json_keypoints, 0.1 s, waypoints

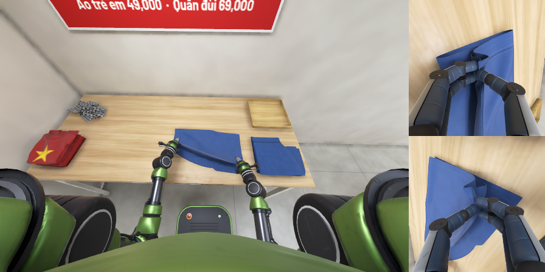R 406 -207 861, 58 -1 -82, -76 -36 -53, 0, tips 0 -5 141, 12 7 144, -12 6 144. L 542 186 850, 59 -1 -81, 74 -40 54, 0, tips 0 5 141, 12 -7 144, -12 -6 144. Base. Head 0 57. Camera 101 0 1650, 54 0 -84, 0 -100 0
{"right": {"points": [336.9, -206.2, 959.0, 413.7, -203.7, 866.2, 398.5, -211.0, 855.6], "thumb": [0.0, -5.2, 141.2], "index": [11.5, 6.5, 144.1], "middle": [-11.5, 6.4, 144.2]}, "left": {"points": [471.6, 186.2, 947.3, 549.9, 181.6, 855.9, 535.1, 189.5, 845.0], "thumb": [0.0, 5.4, 140.7], "index": [11.5, -6.6, 143.7], "middle": [-11.5, -6.3, 143.9]}, "base": [0.0, 0.0, 0.000], "head": [0.000, 1.001]}

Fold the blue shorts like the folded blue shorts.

{"right": {"points": [311.6, -206.2, 941.5, 398.5, -202.3, 858.2, 384.7, -209.8, 845.9], "thumb": [0.0, 15.5, 128.9], "index": [11.5, -10.7, 135.1], "middle": [-11.5, -11.6, 134.9]}, "left": {"points": [448.7, 186.6, 935.4, 536.2, 181.1, 852.9, 522.8, 189.2, 840.5], "thumb": [0.0, -14.6, 128.7], "index": [11.5, 11.5, 134.5], "middle": [-11.5, 10.2, 135.6]}, "base": [-0.1, -0.1, 0.000], "head": [-0.003, 1.001]}
